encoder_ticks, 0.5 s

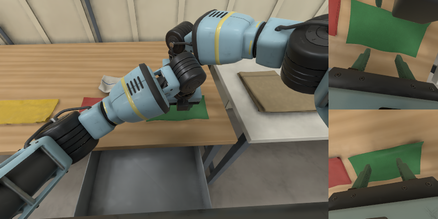R joints 124 8 -115 58 -75 71 47, 641 -78 914, 10 -1 -99, 0 -100 1, 63. L joints 89 -4 -65 81 41 -104 68, 532 -72 909, 30 0 -96, -1 -100 0, 63. Torso joints 422. Base. Head -3 50. Camera 183 -4 1325, 64 -3 -77, -5 -100 0
3455,2136,736,2710,1200,2857,2585,63,3059,2006,1310,2972,2517,869,2824,63,422,0,0,2048,2015,2622

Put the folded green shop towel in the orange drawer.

3427,2128,731,2680,1192,2841,2569,63,3057,1990,1303,2898,2503,917,2796,63,422,0,0,2048,2015,2623
